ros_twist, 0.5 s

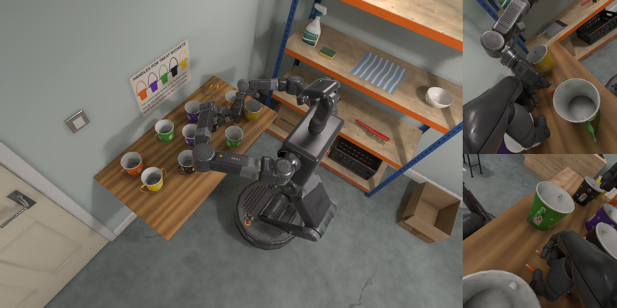R 451 -134 840, -16 -9 -98, -15 99 -6, 12, tips 18 28 107, 17 66 108, 7 44 74, -10 40 66, -21 39 60. L 460 28 962, -5 0 -100, 0 100 0, 11, tips 17 -29 106, 17 -66 108, 6 -43 74, -10 -40 66, -21 -40 59. Base. Camera -65 790 2143, 27 -45 -85, -80 -60 7

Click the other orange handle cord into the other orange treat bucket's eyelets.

right_twist: {linear: {x: 0.000, y: 0.001, z: -0.068}, angular: {x: 0.00, y: 0.00, z: 0.00}}
right_gripper: {position: 0.012}
right_thumb: {thumb_x: 0.000, thumb_y: 0.000, thumb_z: 0.000}
right_index: {index_x: 0.000, index_y: 0.000, index_z: 0.000}
right_middle: {middle_x: 0.000, middle_y: 0.000, middle_z: 0.000}
right_ring: {ring_x: 0.000, ring_y: 0.000, ring_z: 0.000}
right_little: {little_x: 0.000, little_y: 0.000, little_z: 0.000}
left_twist: {linear: {x: 0.000, y: 0.000, z: 0.000}, angular: {x: 0.00, y: 0.00, z: 0.00}}
left_gripper: {position: 0.011}
left_thumb: {thumb_x: 0.000, thumb_y: 0.000, thumb_z: 0.000}
left_index: {index_x: 0.000, index_y: 0.000, index_z: 0.000}
left_middle: {middle_x: 0.000, middle_y: 0.000, middle_z: 0.000}
left_ring: {ring_x: 0.000, ring_y: 0.000, ring_z: 0.000}
left_little: {little_x: 0.000, little_y: 0.000, little_z: 0.000}
cmd_vel: {linear: {x: 0.000, y: 0.000}, angular: {z: 0.000}}
